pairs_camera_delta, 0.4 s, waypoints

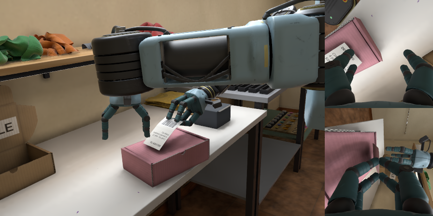R 38 34 867, -70 54 -47, -31 -82 -49, 0, tips 19 -5 130, 19 6 130, -19 6 130, -19 -6 130. L -102 66 791, -2 96 28, -98 4 -18, 97, tips 19 57 131, 19 -57 131, -19 -57 131, -19 57 131. Base. Camera 428, -5 -95 -30

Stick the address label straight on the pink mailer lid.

R: position x=+6 y=+34 z=+14 rotation rx=+9.1 ry=+2.9 rz=-10.8 grip=+1 thumb thumb_x=+0 thumb_y=+8 thumb_z=-4 index index_x=+0 index_y=-14 index_z=-7 middle middle_x=+0 middle_y=-14 middle_z=-8 ring ring_x=+0 ring_y=+14 ring_z=-7 | L: position x=+22 y=+30 z=+28 rotation rx=+0.2 ry=+0.2 rz=+0.1 grip=+1 thumb thumb_x=+0 thumb_y=+0 thumb_z=+0 index index_x=+0 index_y=+1 index_z=+0 middle middle_x=+0 middle_y=+0 middle_z=+0 ring ring_x=+0 ring_y=+0 ring_z=+0 | base forward=+0 left=+0 turn_left=+0.0
